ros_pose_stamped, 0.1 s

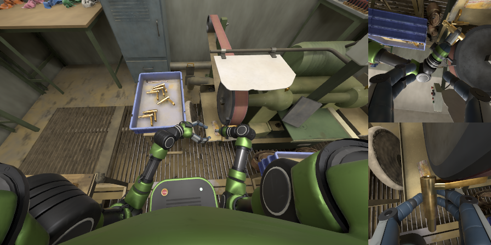R 489 -304 523, 51 -15 -85, -11 -99 10, 19, tips 0 -18 144, 12 18 146, -12 17 146. L 393 -144 695, -5 -94 -35, 100 -4 -4, 51, tips 0 35 145, 12 -34 147, -12 -34 147. Base. Head -4 58. Camera 101 -6 1284, 53 -4 -85, -7 -100 0
right_pose: {position: {x: 0.4891, y: -0.3036, z: 0.5232}, orientation: {x: 0.960, y: -0.040, z: 0.270, w: 0.065}}
right_gripper: {position: 0.0188}
right_thumb: {thumb_x: 0.0000, thumb_y: -0.0183, thumb_z: 0.1444}
right_index: {index_x: 0.0115, index_y: 0.0177, index_z: 0.1464}
right_middle: {middle_x: -0.0115, middle_y: 0.0174, middle_z: 0.1459}
left_pose: {position: {x: 0.3935, y: -0.1443, z: 0.6945}, orientation: {x: 0.583, y: 0.579, z: -0.422, w: 0.384}}
left_gripper: {position: 0.0514}
left_thumb: {thumb_x: 0.0000, thumb_y: 0.0347, thumb_z: 0.1452}
left_index: {index_x: 0.0115, index_y: -0.0338, index_z: 0.1465}
left_middle: {middle_x: -0.0115, middle_y: -0.0338, middle_z: 0.1465}
base: {forward: 0.0000, left: 0.0000, turn_left: 0.000}
head: {pan: -0.070, tilt: 1.012}

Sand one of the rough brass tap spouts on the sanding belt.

right_pose: {position: {x: 0.4907, y: -0.3040, z: 0.5294}, orientation: {x: 0.959, y: -0.040, z: 0.271, w: 0.066}}
right_gripper: {position: 0.0042}
right_thumb: {thumb_x: 0.0000, thumb_y: 0.0104, thumb_z: 0.1299}
right_index: {index_x: 0.0115, index_y: -0.0091, index_z: 0.1337}
right_middle: {middle_x: -0.0115, middle_y: -0.0074, middle_z: 0.1340}
left_pose: {position: {x: 0.3931, y: -0.1442, z: 0.6949}, orientation: {x: 0.583, y: 0.579, z: -0.422, w: 0.384}}
left_gripper: {position: 0.0516}
left_thumb: {thumb_x: 0.0000, thumb_y: 0.0349, thumb_z: 0.1452}
left_index: {index_x: 0.0115, index_y: -0.0341, index_z: 0.1466}
left_middle: {middle_x: -0.0115, middle_y: -0.0341, middle_z: 0.1466}
head: {pan: -0.071, tilt: 1.012}
